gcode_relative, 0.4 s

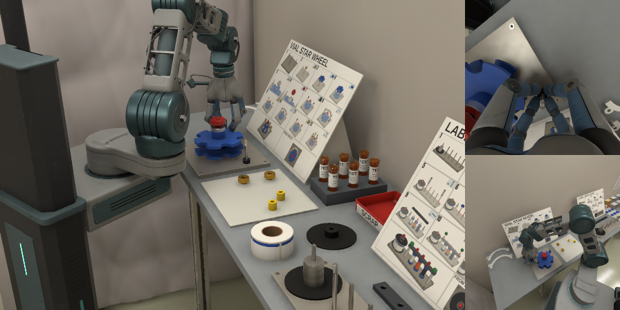R 434 -25 49, 0 0 -100, 97 -24 0, 15, tips 0 -18 156, 17 0 155, 0 16 154, -16 0 155. Base. Camera -757 -1177 687, 66 63 -40, 68 -73 -4

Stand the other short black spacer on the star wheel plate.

G91 G1 X0.0 Y0.5 Z-15.2 A0.0 B0.0 C0.0 S0.2
M100 (index) -0.1 -1.0 0.2
M100 (ring) 0.0 -1.0 -0.3
